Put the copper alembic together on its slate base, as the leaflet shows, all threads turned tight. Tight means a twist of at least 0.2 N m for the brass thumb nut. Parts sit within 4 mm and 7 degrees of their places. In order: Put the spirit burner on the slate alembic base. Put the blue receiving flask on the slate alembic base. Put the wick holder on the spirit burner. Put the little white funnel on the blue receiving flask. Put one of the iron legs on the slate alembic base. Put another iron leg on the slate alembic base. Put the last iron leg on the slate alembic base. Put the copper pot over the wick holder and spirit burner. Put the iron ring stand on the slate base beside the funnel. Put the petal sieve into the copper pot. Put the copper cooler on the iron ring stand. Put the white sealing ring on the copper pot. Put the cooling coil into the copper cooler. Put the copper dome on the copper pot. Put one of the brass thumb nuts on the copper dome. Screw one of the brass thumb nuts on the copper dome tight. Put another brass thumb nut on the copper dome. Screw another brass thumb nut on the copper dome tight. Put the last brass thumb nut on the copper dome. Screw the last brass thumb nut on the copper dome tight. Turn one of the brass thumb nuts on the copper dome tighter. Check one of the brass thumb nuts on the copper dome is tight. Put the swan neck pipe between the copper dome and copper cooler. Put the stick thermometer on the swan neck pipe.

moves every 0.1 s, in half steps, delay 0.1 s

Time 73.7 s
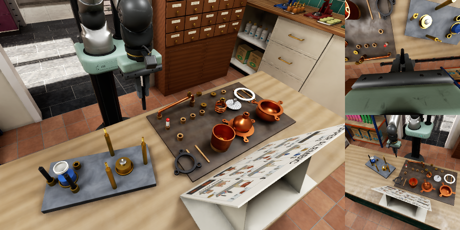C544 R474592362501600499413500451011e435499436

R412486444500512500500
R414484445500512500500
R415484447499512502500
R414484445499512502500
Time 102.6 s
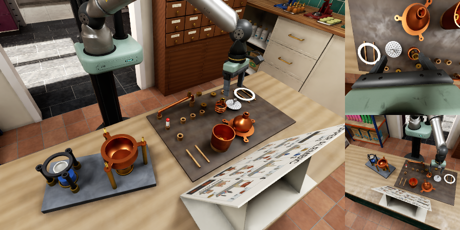C544 R570621412512599488429500430088e486531456

R534550522
R512540507500498500500
R502520501
hold
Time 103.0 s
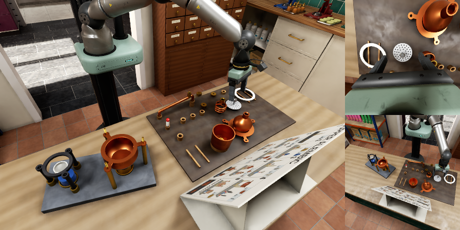C544 R575630415512599488431500428088e490539456

R500500500
hold
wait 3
R498518499500500500460
R497536501500500500460
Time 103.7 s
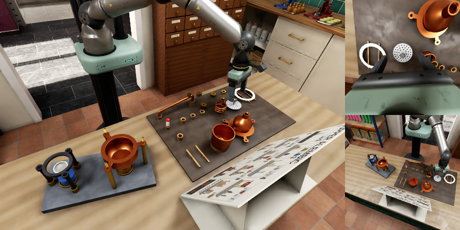C544 R575630415512598488431500428088e490539456

R500540500500500500460
R500530500500500500470
R500518500
hold
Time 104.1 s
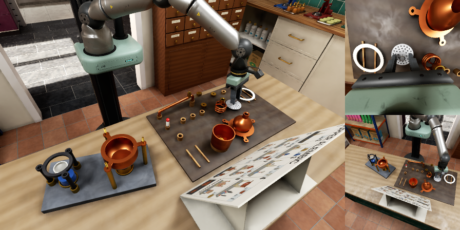C544 R574638415512599488431500428026e492543455

hold
R500500500500500500474
hold
hold
